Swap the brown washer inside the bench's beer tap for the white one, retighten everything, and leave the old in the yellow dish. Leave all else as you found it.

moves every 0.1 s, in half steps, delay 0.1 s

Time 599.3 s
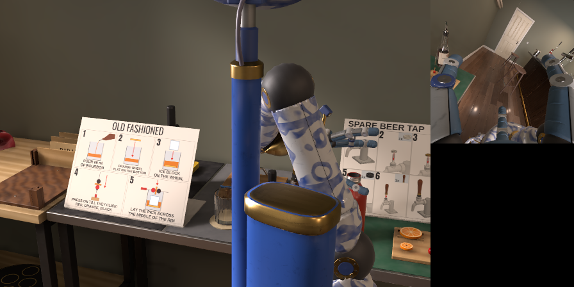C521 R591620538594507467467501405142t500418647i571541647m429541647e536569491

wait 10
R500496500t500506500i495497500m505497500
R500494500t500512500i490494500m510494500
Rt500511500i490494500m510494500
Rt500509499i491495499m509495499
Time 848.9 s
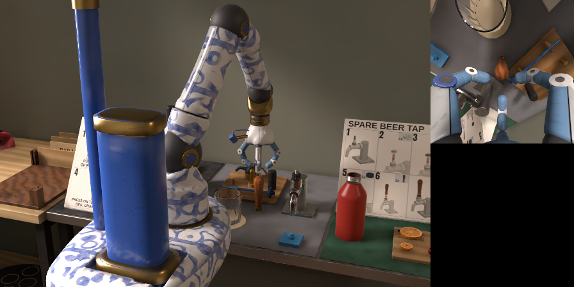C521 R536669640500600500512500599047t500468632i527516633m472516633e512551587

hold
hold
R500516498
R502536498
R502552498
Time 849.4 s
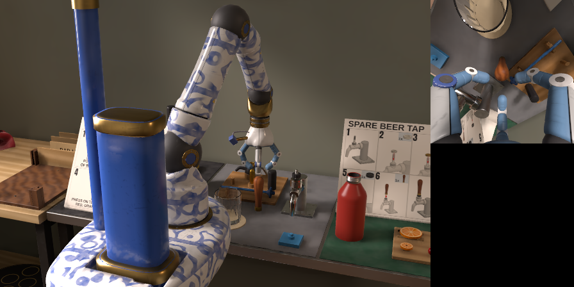C521 R536672640500600500512500599047t500468632i527516633m472516633e513551587

R502558498
R502560498
R502558500
R500548500
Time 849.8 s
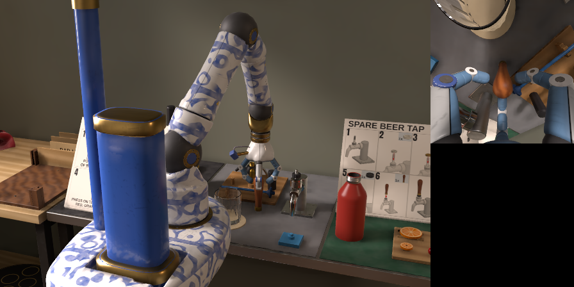C521 R537684640500600499512501599047t500468632i527516633m472516633e518556593

R500534500
R500518500
hold
hold
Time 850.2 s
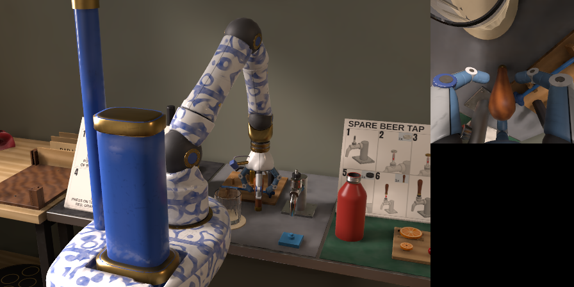C521 R537690640500600500512500599047t500468632i527516633m472516633e521561598

Rt500502500i497499500m502499500
Rt500504500i495498500m504498500
Rm504498500
Ri496497500m504498500
Rt500505500i496497500m504498500
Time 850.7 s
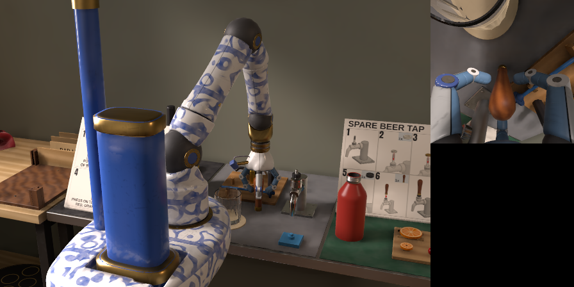C521 R537690640500600500512500599040t500471632i524514633m475514633e521560597

Rt500505500i496497500m504497500
Ri495497500m504497500
Rt500503500i495497500m504497500
Rt500503500i495497500m504498500
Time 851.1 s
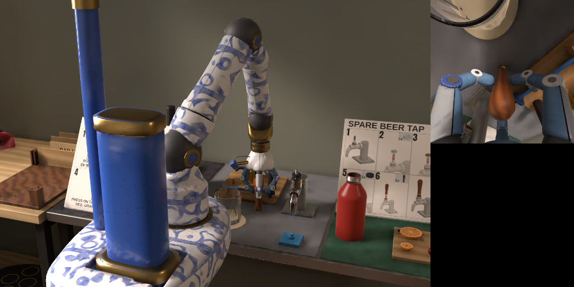C521 R537690640500600500512500599030t500476632i519511633m480512633e521560597

Rt500498500i499500500m504498500
Rt500499500i499499499m501500500
Rt500501499i496498497m503499498
Rt500505498i493496496m505497496
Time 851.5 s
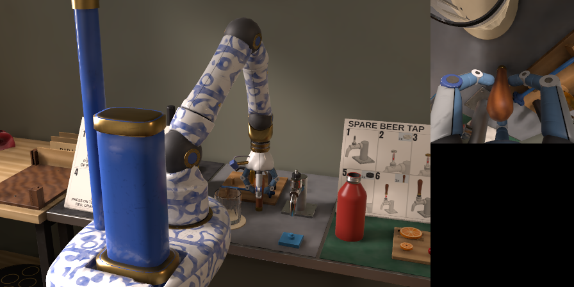C521 R537690640500600500512500599026t500476632i517510633m483510633e521560597

Rt500504498
Ri495497497
Rm504498498
hold
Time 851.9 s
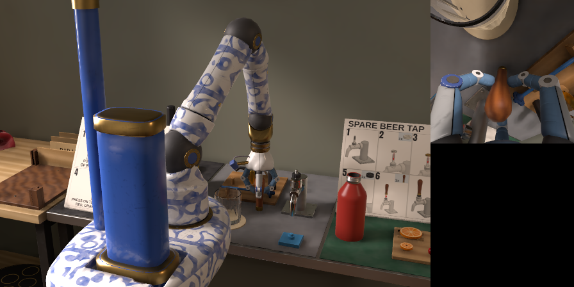C521 R537690640500600500512500599023t500477632i515509632m483509632e521560598

hold
R500486500
R500472500500498500500e497484479
R500458498500486500500
R500446498500468500500
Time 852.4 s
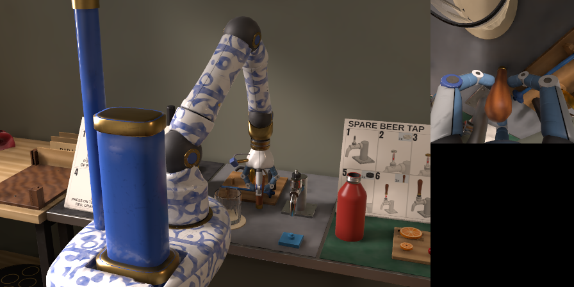C521 R537688640500600500512500599024t500477632i515509632m483509632e520559596

R500430500502444500500
R502416498502424500500t500504498m505498498
R507410495500412502500i494496496m506498497
R509412495498408502500t500505498
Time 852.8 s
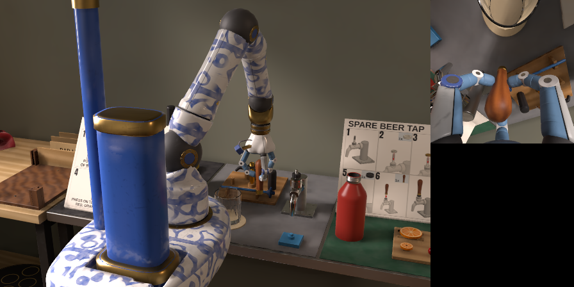C521 R537674640500600501475499597023t500477632i515509632m483509632e517553586

R511418494500406500500m506497497
R514420490500404500500
R519424485500404502500
R528428480500404502500
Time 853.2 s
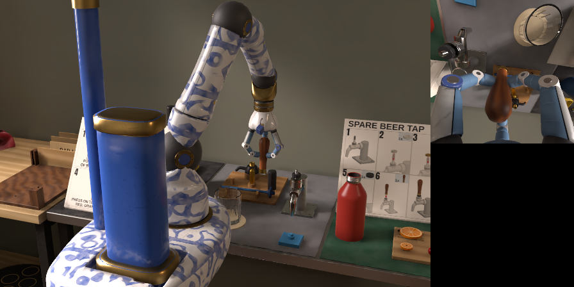C521 R540654638501600500414500552023t500478632i515509632m483509632e512547573

R539440472500404500500e499494461
R551454464500404500500
R564476456500406500500
R571494451500408500500
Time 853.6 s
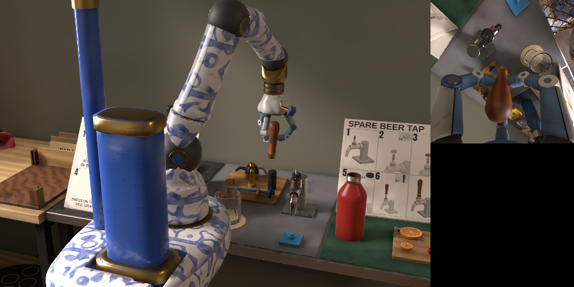C521 R547643632500600501400500494023t500478632i515509632m483509632e512546567

R569510453500418500500
R556520459498436500500
R535524476498460500500
R514524490500482500500
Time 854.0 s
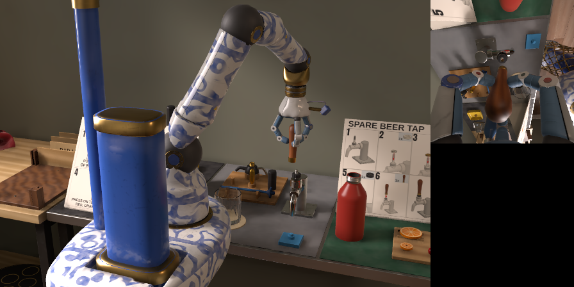C521 R561644623500600500420500440023t500478632i515509632m483509632e519549560

R502516498t500503498i495497497m505498498
Ri496497498m504499499
R500500500500500498500m504499498
hold
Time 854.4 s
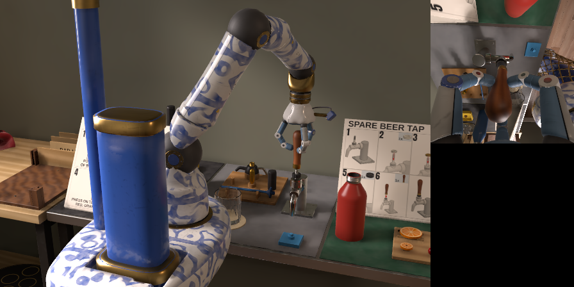C521 R563647621500600500425500433023t500478632i515509632m483509632e522551560

hold
hold
R500504502
R500508502
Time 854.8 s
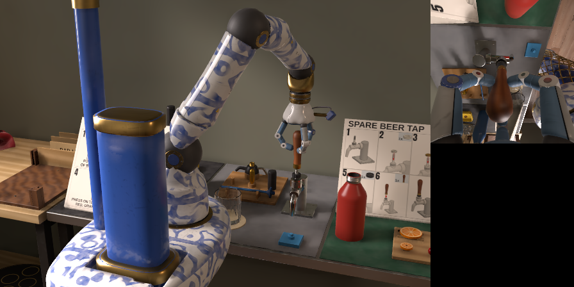C521 R563647621500600500425500433023t500478632i516509633m483510632e522551560

R500508500
R500506500
R500504500
R500504500
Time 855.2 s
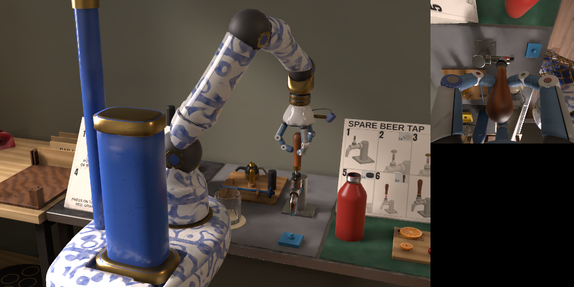C521 R563649622500600500425500433023t500478632i516509633m483510632e523551560

R500504500
hold
R500502500i495498497m504498498
R500504500
